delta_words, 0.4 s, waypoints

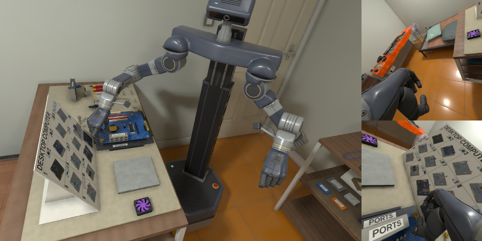R -280 723 808, -1 100 0, -42 0 -91, 14, tips 17 27 106, 17 67 107, 7 44 74, -10 40 66, -22 39 60. L 382 615 527, 0 100 0, 43 0 90, 10, tips 18 -29 107, 17 -64 108, 6 -44 74, -10 -40 66, -22 -39 59. Base. Camera 797, 8 58 81, 99 -14 0

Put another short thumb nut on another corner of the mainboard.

R right 6 up 115 away 16 cw 2 open 2t500499500i500501500m500500500r500500500l500501500 L right 0 open 1t500500500i500500500m500500500r500500500l500500500 B500500500
